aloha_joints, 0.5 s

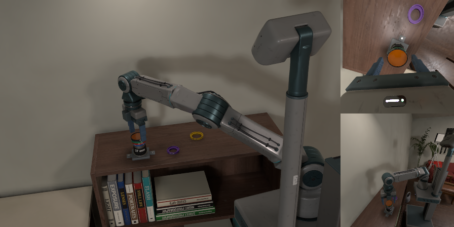R joints -73 52 -53 53 39 90 104, 457 505 101, -1 0 -100, -94 -34 1, 80. Torso joints 579. Base. Camera -834 631 870, 86 -18 -47, -24 -97 -8
[-1.275, 0.906, -0.923, 0.917, 0.678, 1.576, 1.809, 0.73, 0.579, 0.000, 0.000, 0.000]

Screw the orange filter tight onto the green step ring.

[-1.396, 0.658, -0.928, 1.134, 0.591, 1.340, 1.224, 0.90, 0.579, 0.000, 0.000, 0.000]
